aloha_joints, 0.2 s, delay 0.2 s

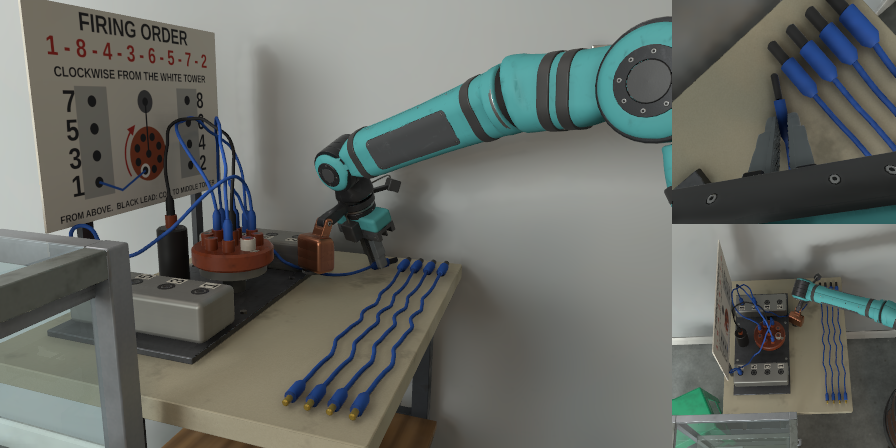R joints 48 25 84 -26 72 -84, 545 -682 823, -30 -29 -91, -70 71 0, 10. Camera 571 387 1142, 5 -97 -22, -100 -5 0
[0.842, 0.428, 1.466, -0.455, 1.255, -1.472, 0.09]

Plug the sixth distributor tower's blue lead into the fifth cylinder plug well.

[0.858, 0.354, 1.409, -0.362, 1.301, -1.465, 0.00]
